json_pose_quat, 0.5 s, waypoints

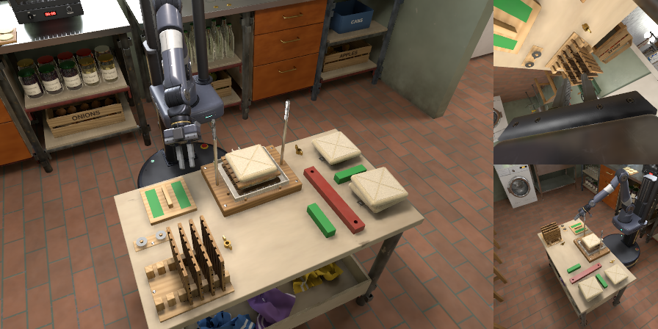R 625 -144 226, 76 -17 -63, 41 87 27, 23. Base. Camera 1467 -333 1055, -64 31 -70, 42 91 1
{"arm": {"position": [0.625, -0.144, 0.226], "rotation": [0.430, 0.252, 0.867, 0.028], "gripper": 0.023}, "base": [0.000, 0.000, 0.000]}

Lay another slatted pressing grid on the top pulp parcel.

{"arm": {"position": [0.780, -0.263, 0.199], "rotation": [0.380, 0.000, 0.925, 0.004]}}
